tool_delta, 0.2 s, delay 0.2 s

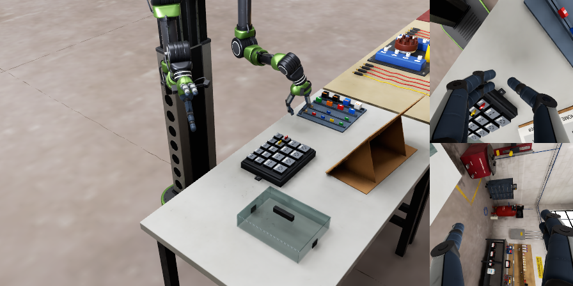R -101 707 1165, 22 17 -96, 4 -99 -17, 126, tips 0 -75 146, 12 74 147, -12 74 147. L 324 1028 1654, -11 99 -1, 99 11 -4, 20, tips 0 19 145, 12 -18 146, -12 -18 146. Base. Camera 1966, -2 58 81, 100 4 0

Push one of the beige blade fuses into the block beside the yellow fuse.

R500500500500500500500t500500500i500500500m500500500 L582542494499497460501t500500500i500500500m500500500 B500500500
